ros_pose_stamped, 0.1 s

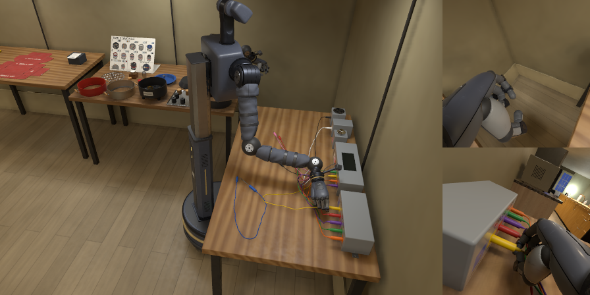R 264 -739 872, 7 -46 -89, -48 -80 37, 0, tips 12 44 104, 20 47 107, 7 44 64, -10 42 57, -22 41 52. L 442 347 1025, 14 -31 -94, -91 -42 0, 12, tips 17 -27 107, 17 -66 108, 6 -44 74, -10 -40 66, -21 -39 60. Base. Camera -519 -1589 2032, 25 76 -60, 95 -32 -1
right_pose: {position: {x: 0.2639, y: -0.7394, z: 0.8715}, orientation: {x: 0.943, y: -0.232, z: 0.094, w: 0.220}}
right_gripper: {position: 0.0000}
right_thumb: {thumb_x: 0.0122, thumb_y: 0.0441, thumb_z: 0.1044}
right_index: {index_x: 0.0197, index_y: 0.0474, index_z: 0.1074}
right_middle: {middle_x: 0.0069, middle_y: 0.0443, middle_z: 0.0641}
right_ring: {ring_x: -0.0104, ring_y: 0.0423, ring_z: 0.0571}
right_little: {little_x: -0.0219, little_y: 0.0408, little_z: 0.0516}
left_pose: {position: {x: 0.4424, y: 0.3473, z: 1.0249}, orientation: {x: 0.831, y: -0.528, z: 0.145, w: 0.094}}
left_gripper: {position: 0.0124}
left_thumb: {thumb_x: 0.0170, thumb_y: -0.0274, thumb_z: 0.1066}
left_index: {index_x: 0.0173, index_y: -0.0662, index_z: 0.1076}
left_middle: {middle_x: 0.0061, middle_y: -0.0436, middle_z: 0.0738}
left_ring: {ring_x: -0.0096, ring_y: -0.0402, ring_z: 0.0658}
left_little: {little_x: -0.0211, little_y: -0.0387, little_z: 0.0597}
base: {forward: 0.0000, left: 0.0000, turn_left: 0.000}

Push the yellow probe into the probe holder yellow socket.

right_pose: {position: {x: 0.2654, y: -0.7387, z: 0.8784}, orientation: {x: 0.942, y: -0.231, z: 0.096, w: 0.224}}
right_gripper: {position: 0.0089}
right_thumb: {thumb_x: 0.0159, thumb_y: 0.0278, thumb_z: 0.1075}
right_index: {index_x: 0.0177, index_y: 0.0648, index_z: 0.1073}
right_middle: {middle_x: 0.0063, middle_y: 0.0437, middle_z: 0.0712}
right_ring: {ring_x: -0.0099, ring_y: 0.0399, ring_z: 0.0642}
right_little: {little_x: -0.0209, little_y: 0.0394, little_z: 0.0564}
left_pose: {position: {x: 0.4418, y: 0.3491, z: 1.0244}, orientation: {x: 0.831, y: -0.528, z: 0.145, w: 0.095}}
left_index: {index_x: 0.0173, index_y: -0.0658, index_z: 0.1076}
left_middle: {middle_x: 0.0065, middle_y: -0.0439, middle_z: 0.0740}
left_ring: {ring_x: -0.0097, ring_y: -0.0402, ring_z: 0.0658}
left_little: {little_x: -0.0209, little_y: -0.0387, little_z: 0.0597}
base: {forward: -0.0001, left: 0.0000, turn_left: 0.000}
